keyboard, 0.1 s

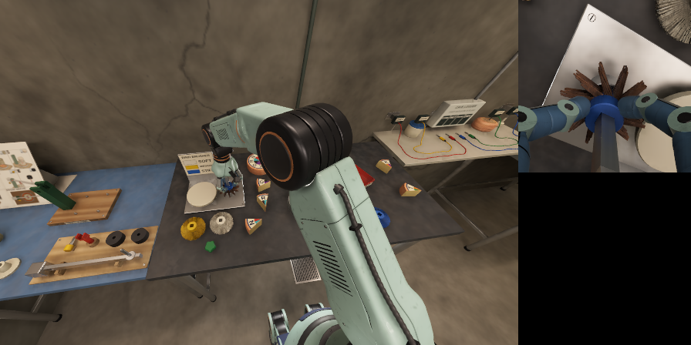R -127 556 446, 0 100 0, -99 0 -12, 27, tips 0 -22 145, 19 11 145, -19 11 146. Base. Camera 628, 0 73 68, 100 0 0

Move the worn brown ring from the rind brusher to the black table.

> r12 x15
